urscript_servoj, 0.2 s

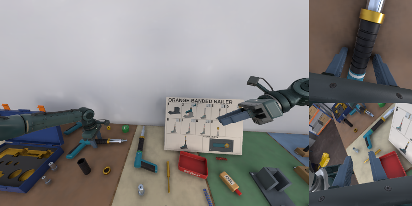R joints 80 72 -67 106 139 -72 151, 416 -203 301, 0 84 -54, 87 -27 -42, 32. L joints 89 55 -112 77 95 -66 -62, 508 389 14, 1 -1 -100, -99 -12 -1, 51. Torso joints 336. Base. Camera 119 8 529, 86 8 -50, 9 -100 0
servoj([1.3938, 1.2644, -1.1623, 1.8441, 2.4273, -1.2543, 2.6331]) # right
rq_move(180) # right
servoj([1.5453, 0.9632, -1.9626, 1.3497, 1.6563, -1.1562, -1.0799]) # left
rq_move(137) # left
set_torso([0.336])
set_base([0.000, 0.000, 0.0000])

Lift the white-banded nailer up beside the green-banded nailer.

rq_move(224) # left
